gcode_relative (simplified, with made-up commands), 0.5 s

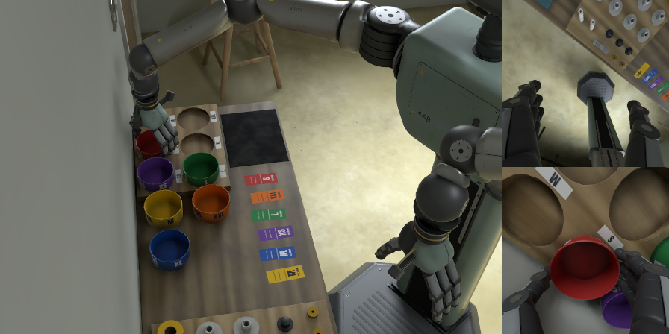R 461 -672 869, 1 1 -100, -29 96 0, 97, tips 0 -59 145, 23 51 147, 0 55 146, -23 51 147. L 448 185 1183, 0 0 -100, 0 -100 0, 126, tips 0 76 145, 23 -74 147, 0 -74 147, -23 -74 147. Base. Camera 1073 473 2172, -43 -51 -74, -76 65 0

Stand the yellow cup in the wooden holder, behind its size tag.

T1 G91 G1 X0.0 Y-0.1 Z1.0 A0.0 B0.0 C0.0 S103.9
T1 M100 (thumb) 0.0 -1.4 0.1
T1 M100 (index) 0.0 6.5 0.0
T1 M100 (middle) 0.0 3.0 0.1
T1 M100 (ring) 0.0 6.6 0.0
